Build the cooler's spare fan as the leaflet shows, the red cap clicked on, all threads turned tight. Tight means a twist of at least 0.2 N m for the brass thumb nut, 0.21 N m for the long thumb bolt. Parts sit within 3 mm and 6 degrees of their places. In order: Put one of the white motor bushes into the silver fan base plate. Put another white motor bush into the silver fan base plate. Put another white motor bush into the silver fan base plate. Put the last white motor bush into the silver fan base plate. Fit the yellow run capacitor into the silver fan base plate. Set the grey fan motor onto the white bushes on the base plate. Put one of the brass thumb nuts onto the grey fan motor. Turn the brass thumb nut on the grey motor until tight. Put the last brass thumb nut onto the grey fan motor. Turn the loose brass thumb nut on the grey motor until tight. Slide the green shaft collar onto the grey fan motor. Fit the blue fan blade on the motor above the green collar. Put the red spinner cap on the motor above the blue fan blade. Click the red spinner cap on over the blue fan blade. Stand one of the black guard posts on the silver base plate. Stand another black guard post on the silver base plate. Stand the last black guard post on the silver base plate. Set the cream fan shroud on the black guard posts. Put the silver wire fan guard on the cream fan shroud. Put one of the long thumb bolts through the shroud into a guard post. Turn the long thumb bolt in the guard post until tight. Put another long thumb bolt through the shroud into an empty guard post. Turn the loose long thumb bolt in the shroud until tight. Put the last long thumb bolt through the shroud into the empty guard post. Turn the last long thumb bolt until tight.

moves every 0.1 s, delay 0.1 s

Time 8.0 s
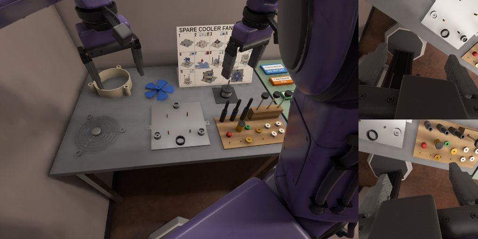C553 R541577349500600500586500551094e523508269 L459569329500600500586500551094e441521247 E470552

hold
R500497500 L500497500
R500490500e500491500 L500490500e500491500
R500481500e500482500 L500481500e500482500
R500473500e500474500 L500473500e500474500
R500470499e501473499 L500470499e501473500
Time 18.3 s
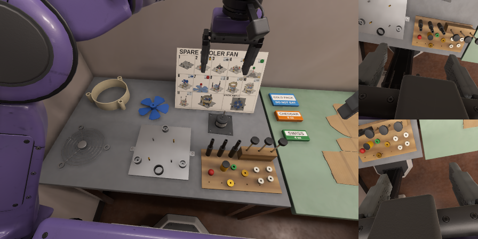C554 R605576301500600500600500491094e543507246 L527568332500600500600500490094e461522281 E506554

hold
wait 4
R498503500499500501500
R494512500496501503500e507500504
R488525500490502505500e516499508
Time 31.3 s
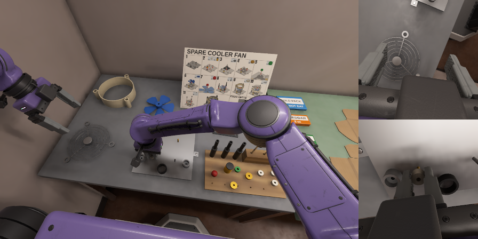C554 R468665314500600500599500488021e541572295 L411607321538593501505500400094e366588247 E508554

R500506500
R500506500
R500506500
R500506500
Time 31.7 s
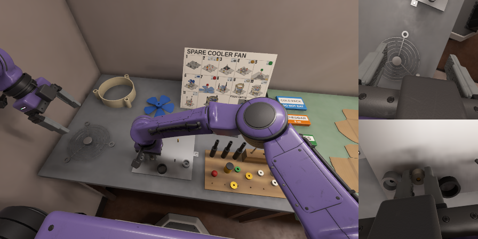C554 R468667314500600500599500488021e540573295 L411607321538593501505500400094e366588247 E508554

R500505500
R500505500
R500506500
R501505500
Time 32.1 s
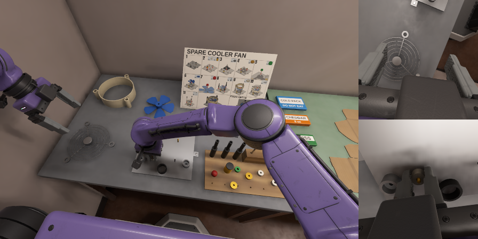C554 R468669315500600500599500488021e540574295 L411607321538593501505500400094e366588247 E508554

R501503500
hold
hold
R500500500500500500510
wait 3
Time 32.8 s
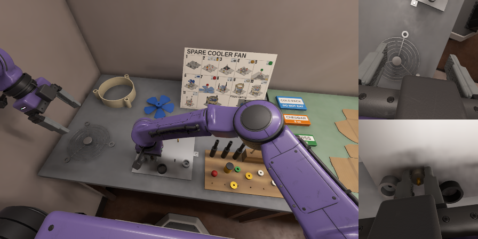C554 R468670315500600500599500488021e540575295 L411607321538593501505500400094e366588247 E508554

hold
hold
R500498500
R501488499e506494501
R504476498e510485502
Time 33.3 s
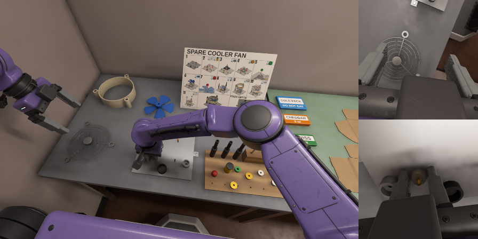C554 R468670315500600500599500488031e540575295 L411607321538593501505500400094e366588247 E508554

R517467493e523475504
R532466488500500500505e535468504
R548474482e549466502
R557484478e552471499
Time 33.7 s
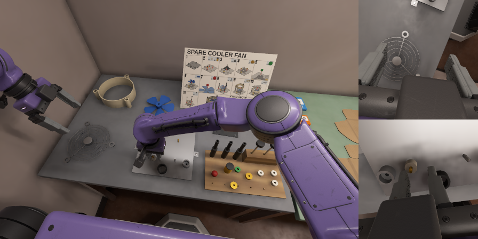C554 R473660313499600500599501488036e547568296 L411607321538593501505500400094e366588247 E508554

R562495476e554478496
R562500476e553483493
R563502476e553486490
R563503476e553488486
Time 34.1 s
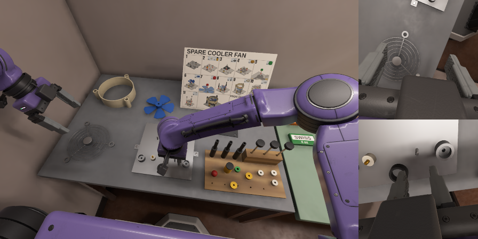C554 R494656305499600501599501488036e566558295 L411607321538593501505500400094e366588247 E508554

R563503477e554489482
R564504478e554493478
R565503481e555495473
R566503483e557497467
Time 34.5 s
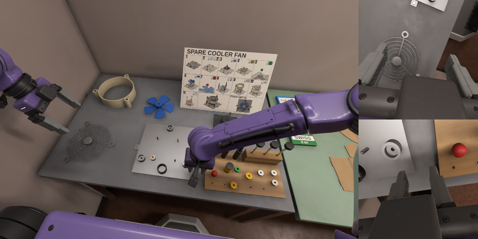C554 R516657298499600500599501488036e585554289 L411607321538593501505500400094e366588247 E508554

R566503486e557500461
R566503489e555503455
R566503492e553506449
R567503494e549509443
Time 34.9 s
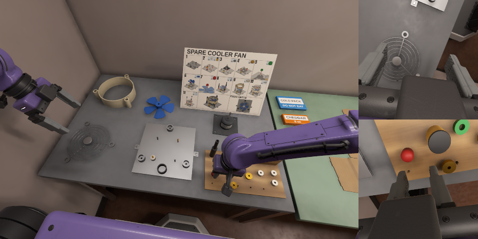C554 R539658293499600500599501488036e606554276 L411607321538593501505500400094e366588247 E508554

R567503495e545513438
R567503496e540518433
R567504496e534525430
R567504496e527533427
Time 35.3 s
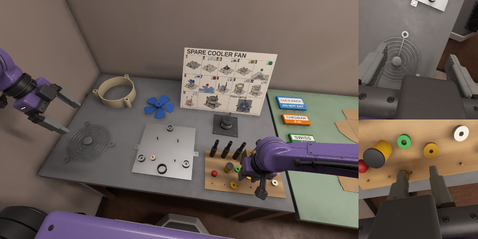C554 R562659291499600500599501488036e624558254 L411607321538593501505500400094e366588247 E508554

R563506496e519540430
R555508496e510545439
R540512496
R526514497
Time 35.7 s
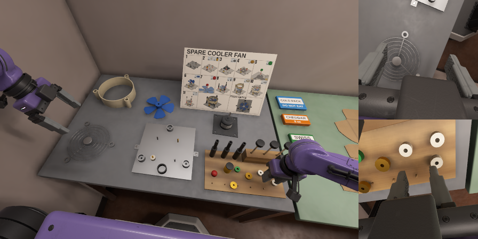C554 R584660291498600500599502488036e632572229 L411607321538593501505500400094e366588247 E508554

R513511498
hold
hold
hold
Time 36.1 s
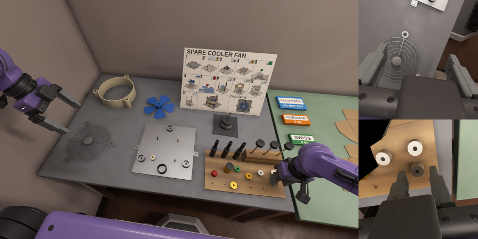C554 R591664290499600500599501488036e632578223 L411607321538593501505500400094e366588247 E508554

R500507499500499499500
R499514500
R499517500
R499515501
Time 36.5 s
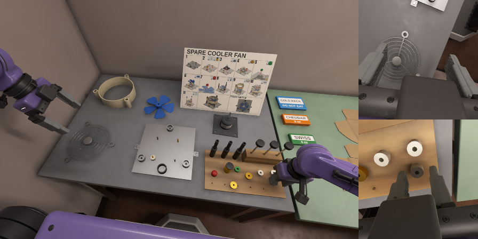C554 R591666290500600500599500489036e632575226 L411607321538593502505500400094e366588247 E508554

R499509500
hold
hold
R500500500500500500477
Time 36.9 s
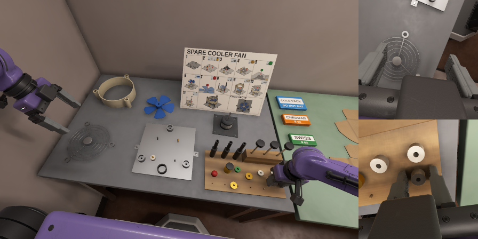C554 R591670290500600500599500489036e632572231 L411607321538593501505500400094e366588247 E508554

hold
hold
hold
hold
